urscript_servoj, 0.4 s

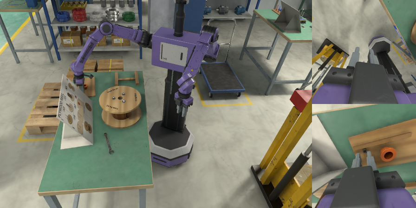R joints 132 49 -16 78 -12 -49 41, 432 -603 907, 0 0 -100, -85 -53 0, 20. L joints 144 -2 4 82 19 -72 -2, 573 213 1114, 0 0 -100, -44 -90 0, 28. Torso joints 827. Base. Camera 1500 407 1981, -71 -27 -66, -38 92 3
servoj([2.3071, 0.8575, -0.2761, 1.3590, -0.2166, -0.8545, 0.7212]) # right
rq_move(201) # right
servoj([2.5063, -0.0304, 0.0644, 1.4386, 0.3281, -1.2536, -0.0268]) # left
rq_move(178) # left
set_torso([0.827])
set_base([0.000, 0.000, 0.0000])

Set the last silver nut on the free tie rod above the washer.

servoj([2.2325, 0.8783, -0.2389, 1.3369, -0.2238, -0.8086, 0.6973]) # right
set_base([0.000, 0.000, 0.0001])
